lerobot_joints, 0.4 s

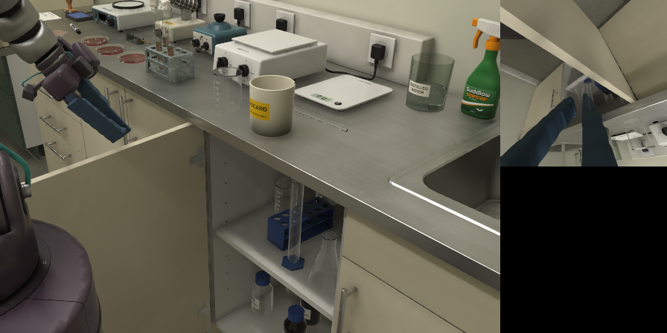R joints -31 17 9 19 127 -22 -54, 607 10 933, 12 -57 -81, 98 19 0, 16. Torso joints 211. Camera -381 -342 1402, 88 7 -48, 8 -100 1
{"j1.pos": -31.2, "j2.pos": 17.1, "j3.pos": 9.2, "j4.pos": 19.4, "j5.pos": 127.0, "j6.pos": -22.1, "j7.pos": -54.2, "grip.pos": 14, "t1.pos": 210.9}

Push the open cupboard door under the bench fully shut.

{"j1.pos": -38.7, "j2.pos": 22.4, "j3.pos": 8.3, "j4.pos": 11.3, "j5.pos": 137.2, "j6.pos": -27.3, "j7.pos": -61.0, "grip.pos": 14, "t1.pos": 211.4}
